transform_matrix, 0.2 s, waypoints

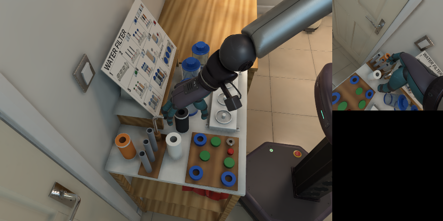R 548 199 316, 0 -1 -100, 96 27 0, 80, tips 15 0 125, 23 95 125, 6 95 125, -10 41 66, -22 39 60. Base. Camera 484 546 868, 19 -54 -82, -98 -20 -9
matrix: -0.271 0.963 -0.002 0.548 0.963 0.271 -0.005 0.199 -0.005 -0.004 -1.000 0.316; gripper: 0.080; thumb: 0.015 0.000 0.125; index: 0.023 0.095 0.125; middle: 0.006 0.095 0.125; ring: -0.010 0.041 0.066; little: -0.022 0.039 0.060
base: 0.000 0.000 0.000

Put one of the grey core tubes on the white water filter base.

matrix: -0.362 0.932 -0.002 0.579 0.932 0.362 0.002 0.213 0.003 -0.001 -1.000 0.294; gripper: 0.073; thumb: 0.015 0.003 0.124; index: 0.023 0.090 0.125; middle: 0.006 0.090 0.125; little: -0.021 0.038 0.060
